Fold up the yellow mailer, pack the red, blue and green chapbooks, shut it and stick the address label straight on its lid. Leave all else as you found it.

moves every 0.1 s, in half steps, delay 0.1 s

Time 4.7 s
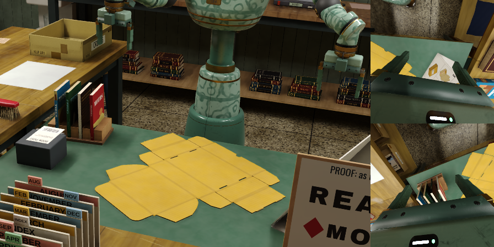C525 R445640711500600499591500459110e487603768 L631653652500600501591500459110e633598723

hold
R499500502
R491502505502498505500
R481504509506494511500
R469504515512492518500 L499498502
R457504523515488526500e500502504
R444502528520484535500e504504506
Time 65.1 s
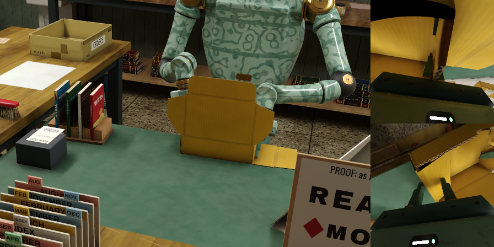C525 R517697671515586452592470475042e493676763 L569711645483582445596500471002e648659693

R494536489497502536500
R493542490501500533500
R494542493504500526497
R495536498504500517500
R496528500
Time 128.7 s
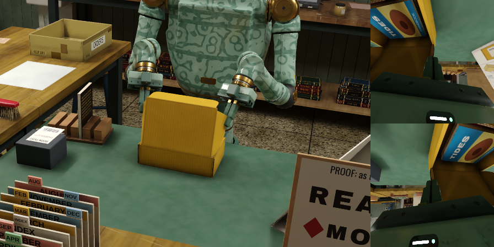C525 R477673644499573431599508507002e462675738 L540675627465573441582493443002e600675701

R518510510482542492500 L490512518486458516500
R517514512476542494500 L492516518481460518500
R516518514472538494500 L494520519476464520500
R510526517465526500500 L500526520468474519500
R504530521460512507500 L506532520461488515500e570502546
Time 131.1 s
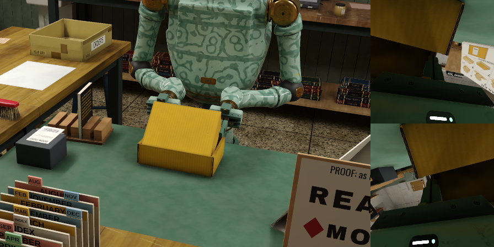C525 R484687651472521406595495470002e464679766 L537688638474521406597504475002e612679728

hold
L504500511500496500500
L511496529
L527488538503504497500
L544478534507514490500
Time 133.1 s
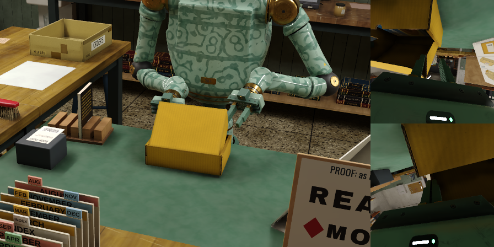C525 R489686651476523406596494474002e466679766 L547680641452546425581490442036e639664710

R505498498499498502500 L500518509490478513500
L503516519491482511490e476522555
R504498500499498502500 L506510527494486508500
R503500499501500503500 L512506533
R503500499 L513500536499498502500
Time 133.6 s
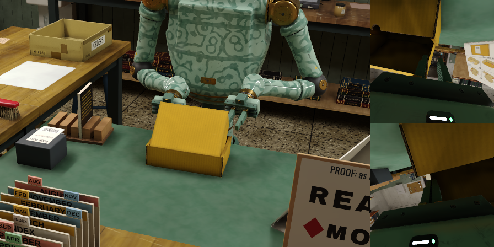C525 R490686651476523406597496475002e466679765 L548684645461536415590495457026e633671724

R500500500499500502500 L512498527
L507498514
L502498505
hold
hold
hold
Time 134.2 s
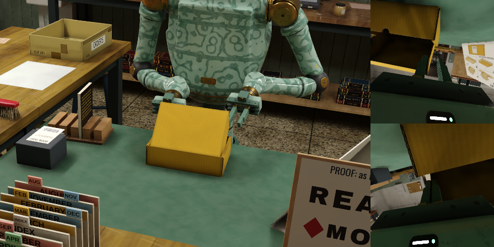C525 R490686651476523406597497475002e466679765 L550684650461536415590495457026e635670730

hold
hold
L500500500
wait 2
L511500496504506495496
L524498489508512486495
L535492476512520477500
L537482466516524474500e567434403
L531464448519526471500
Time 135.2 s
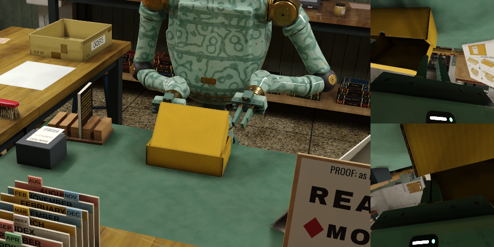C525 R490686651476523406597497475002e466679765 L554683648458544421585490449021e643665722

L523450438520528469506
L506448446520530469500
L494454465520530469507
L484460482522532470500
L478464495523532473507
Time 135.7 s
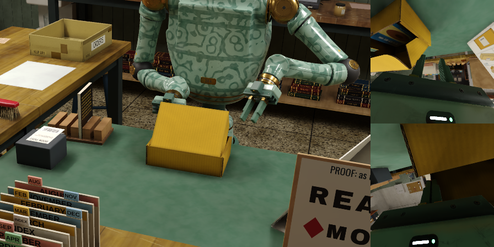C525 R490686651476523406597497475002e466679765 L559672634456568441565479427034e650646693

L471468501523534473500
L468470503523534473507
L465474504523534473500
L460478507521534472507
L452486510521532472500
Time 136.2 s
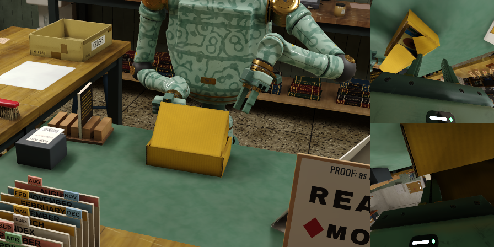C525 R490686651476523406597497475002e466679765 L552664634462588470533483407048e637637673

L443492515521532472507
L430496520521532472500
L417498525520532474505
L408498530519530476500
L403498532517526477500e371470476
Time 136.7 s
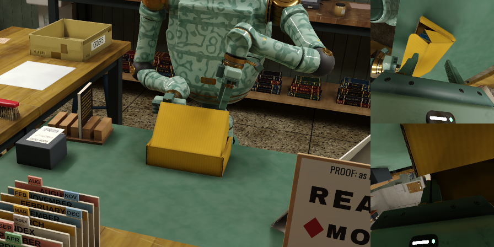C525 R490686651476523406597497475002e466679765 L535662638481598497500497400067e612627657

L403500532513522480500
L402502529512520483500
L403508527510518487500
L406518525508514491500
L427536523504508495500
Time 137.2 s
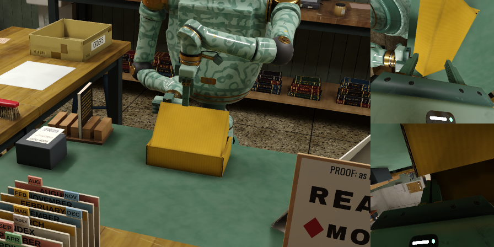C525 R490686651476523406597497475002e466679765 L509662645501599513479513403067e577619655

L449550521498502499496
L478554516492498503500
L496544509487498505500e511544509
L503526503
L501510503497500503500
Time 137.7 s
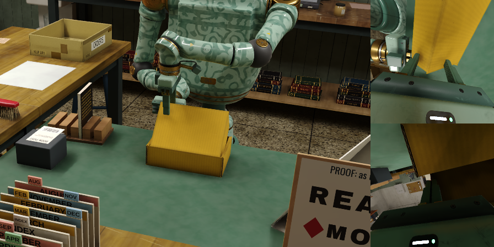C525 R490686651476523406597497475002e466679765 L497674650503599510477510403063e566626661

hold
L500500500
hold
hold
R500500500500502500520 L501498503495500502497
L500498504490502502500
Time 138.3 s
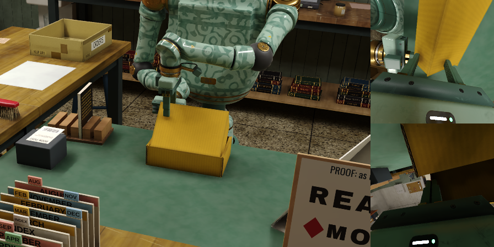C525 R490686651476523406597497475003e466679765 L497675651502600508476508403063e566627661

R499498502500500500500
R497496507
R502492529
R507488553500500500495
R500494559497500501500e483490549
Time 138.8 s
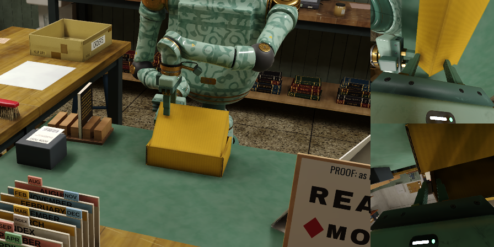C525 R490685655476523406597497475022e466679767 L497675651501600504476504403060e567628661

R484504546494500504483
R478520515 L499500502
R479532489497500503500
R487536485
R496532494
